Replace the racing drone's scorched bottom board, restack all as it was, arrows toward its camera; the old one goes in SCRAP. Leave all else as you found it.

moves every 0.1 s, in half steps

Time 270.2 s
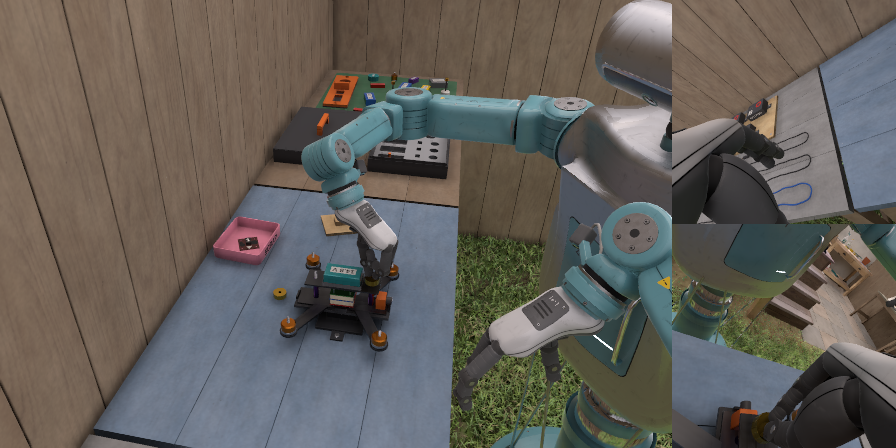C534 R516656446498600502563503423000t514539624i517552625m506544574e536611518 L549629361500600500597500525096t515512623i521394624m504394625e596608303

R498512502500622500500i499506502e552492588
R498512502498612500500i499506501e548490572
R498512502498604500500i499506502
R500512502498598500500t502497501i499507502
R500512502498596498500t502497500i499507502
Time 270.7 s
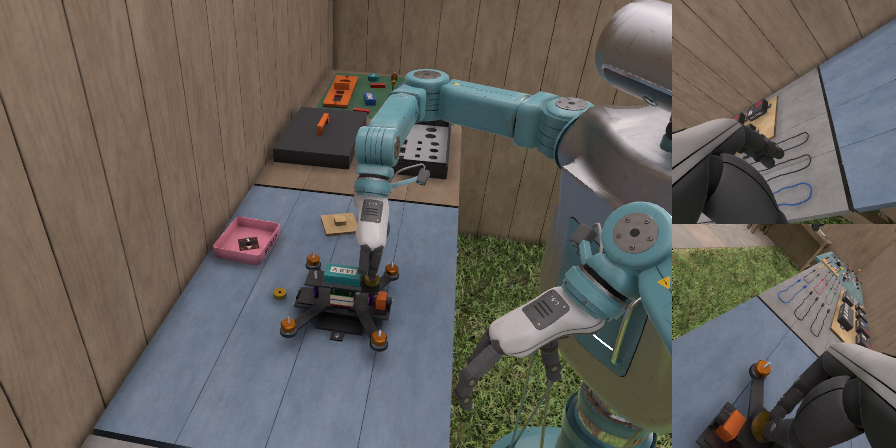C534 R515656447499600502472502404000t514540624i517553625m506544574e547607535 L549629361500600500597500525096t515512623i521394624m504394625e596608303

R500512500498594498500e509514509
R502512500500600500500t502496500i499508502e495540491
R500512502500608500500e478544469
R500512502498616500500t501498501i498509502
R498512502500618500500t500501500i498509502
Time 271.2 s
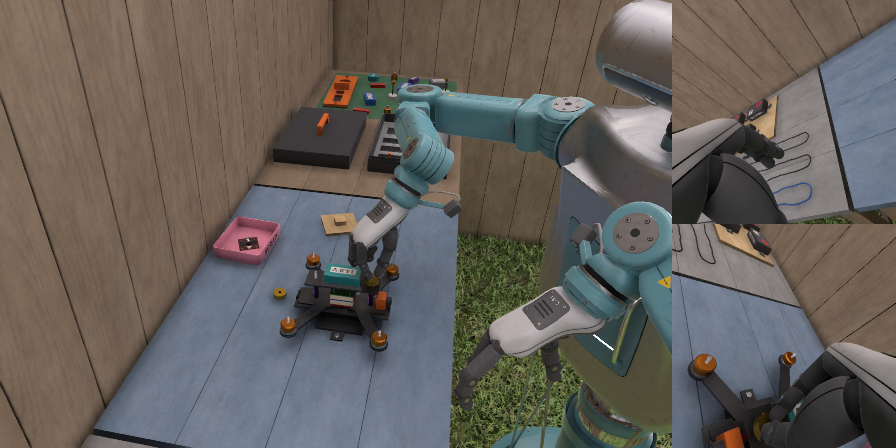C534 R516656446501600500406501467000t516536625i516554625m506544574e544613530 L550629361500600500597500525096t515512623i521394624m504394625e596608303

R498504502500588500500t499502500i498510502
R498496502i498510503
R498494502500476500500t499503499i499504501
R500494500500420500500t499500500i500498500
R502498500500392500500i501496499
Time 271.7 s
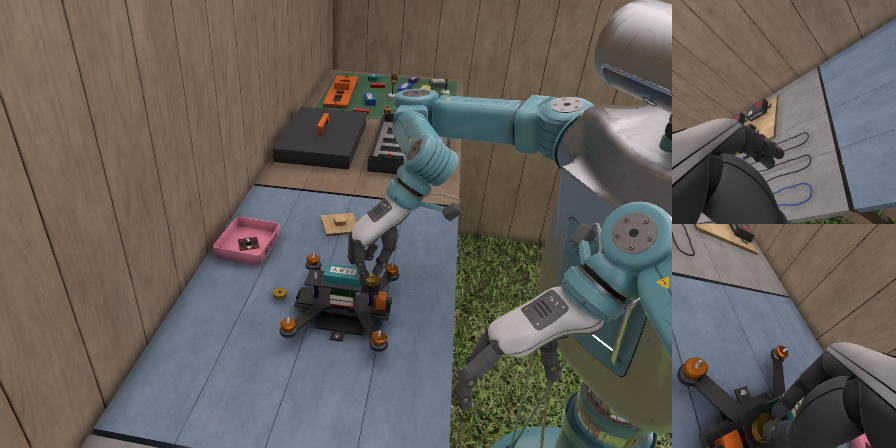C534 R516656447502600501409502459000t515538624i516559626m506544574e542615527 L549629361500600500597500525096t515512623i521394624m504394625e596608303

R500498500500390500500t500499500
R500498500500394500500
R500498500498396500500
R500498500498398500500
R500500500498396500500
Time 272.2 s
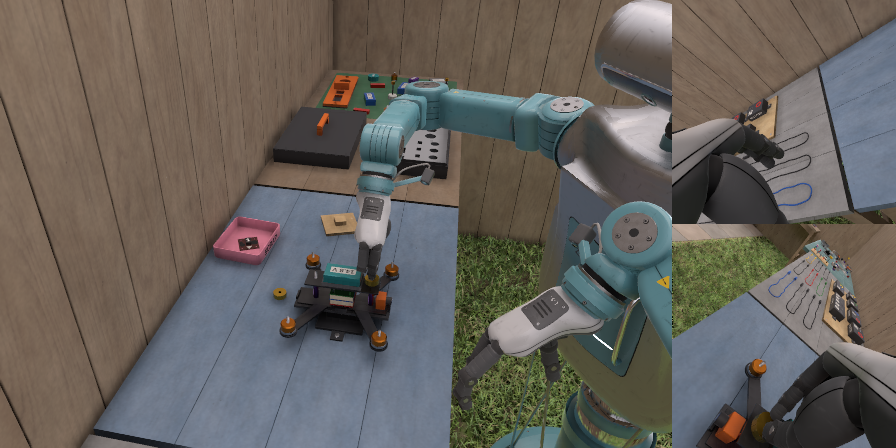C534 R516655447500600502481502402000t515537624i516556626m506544574e548613535 L549629361500600500597500525096t515512623i521394624m504394625e596608303

R500500498500394500500
R502500498500390500500
R502500500500384500500
R502500500500378500500e448498412
R502500500500378500500e451484406
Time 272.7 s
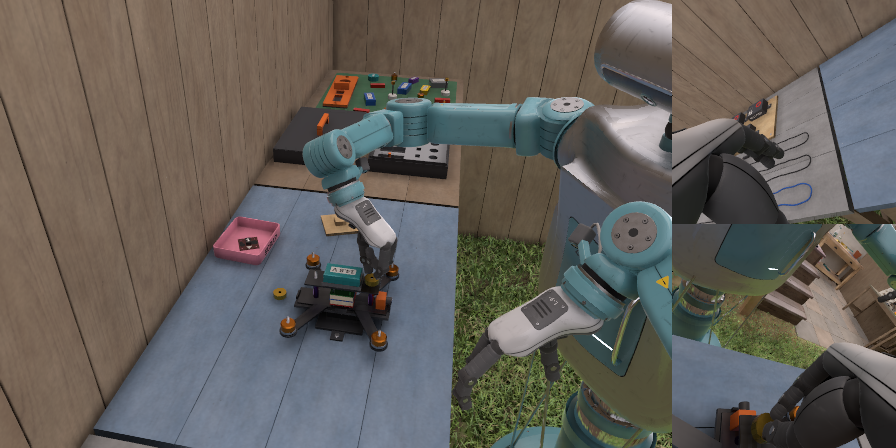C534 R516655447499600501575501434000t515537624i516556626m506544574e537616519 L549629361500600500597500525096t515512623i521394624m504394625e596608303

R502506500500414500500
R500514502502462500500
R500516502502526500500
R500512500502582500500i500499500
R500512502502614500500
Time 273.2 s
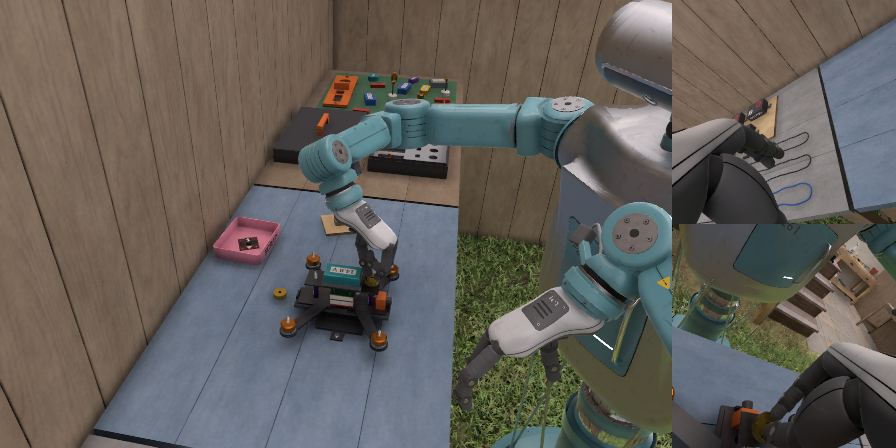C534 R516656446498600501568502427000t514538624i516557626m506544574e536615516 L549629361500600500597500525096t515512623i521394624m504394625e596608303

R500512502500622500500
R498512502500618500500t502500501
R500512502500612500500
R500512502498608500500t503500501i500499499
R500512502496604499500
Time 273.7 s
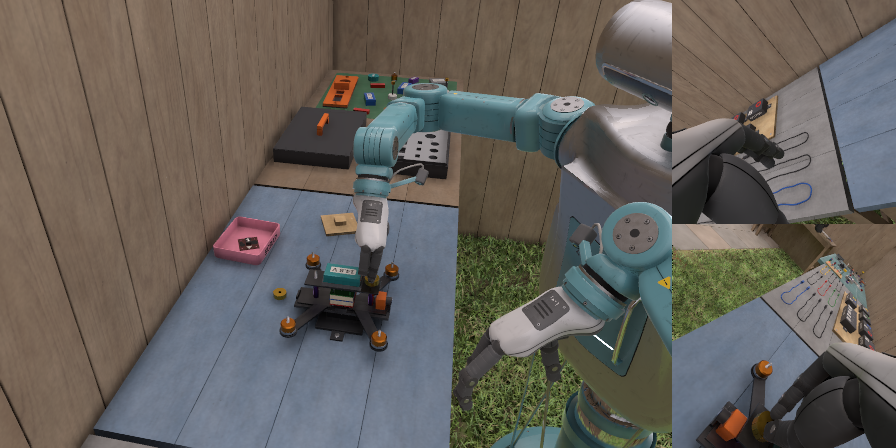C534 R515656446499600503473503404000t514539624i516557626m506544574e547614534 L549629361500600500597500525096t515512623i521394624m504394625e596608303

R502512502498600500500i500498499e512510512
R502512502498604500500e497534490
R502512500498612500500t503498501e480542467
R500512502498620500500i500497499e462532442
R500512500498620502500i500496499e449520420
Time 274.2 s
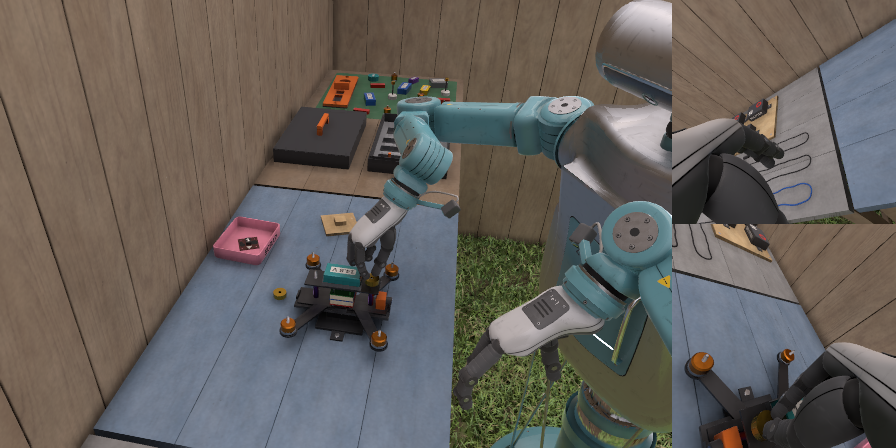C534 R515656447502600501405503470000t515539624i516557626m506544574e544619529 L549629361500600500597500525096t515512623i521394624m504394625e596608303

R502504500497584504500
R502496498500532502500t503498501
R502494498500468500500
R502496498500416500500t501499500i500497499
R502498500498390500500t499501499i500501500
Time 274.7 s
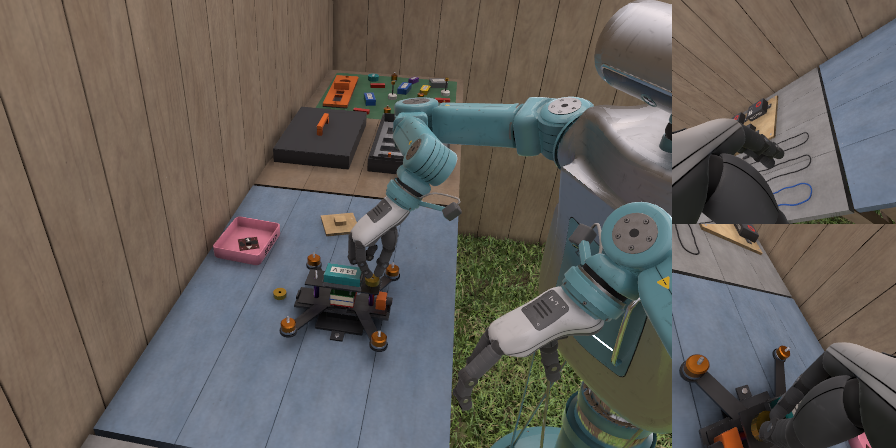C534 R516656447502600502410503457000t517537625i516554625m506544574e542619527 L549629361500600500597500525096t515512623i521394624m504394625e596608303

R500498500498386500500t498501499
R500498498498390502500
R500498498496392499500i500501501
R500498500496394499500
R498498500498392500500
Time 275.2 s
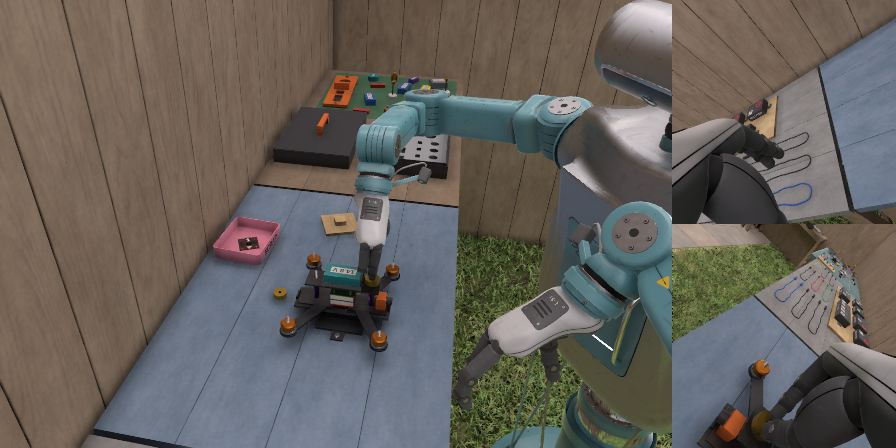C534 R516656447500600502487502401000t516538624i516556626m506544574e548617534 L549629361500600500597500525096t515512623i521394624m504394625e596608303

R502500498500388500500
R502500498500384500500
R502500500500380500500
R502500500500378500500e450492410
R502500500500388500500
